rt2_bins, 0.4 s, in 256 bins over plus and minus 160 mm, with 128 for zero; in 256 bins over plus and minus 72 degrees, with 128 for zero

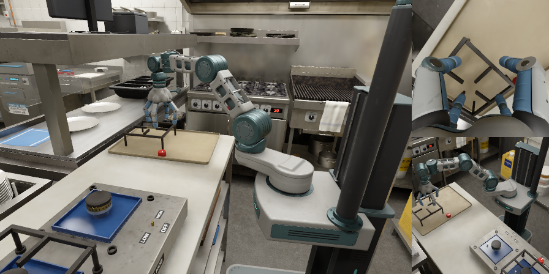R 607 -332 1014, -1 1 -100, 11 99 0, 111, tips 0 -65 158, 65 0 158, 0 65 158, -65 0 158. Base. Camera 268 750 1400, 10 -92 -39, -99 -12 2

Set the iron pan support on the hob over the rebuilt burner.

0 129 101 118 128 128 131 77 128 128 128 128 128 128 128 128 128 128 128 128 128 128 128
